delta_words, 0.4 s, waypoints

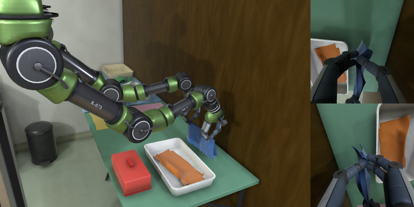R 274 578 946, -2 100 0, -92 -2 -40, 0, tips 0 4 142, 12 18 145, -12 13 146. L 206 577 1108, -1 100 0, 92 1 40, 0, tips 0 -4 142, 12 -17 146, -12 -21 145. Base. Camera 1523, 1 40 92, 100 -3 0

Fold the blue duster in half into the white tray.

R up 1 away 1 tipaway 0t500514491i500492498m500483493 L left 1 tipaway 0t500486492i500517494m500509497 B499441501
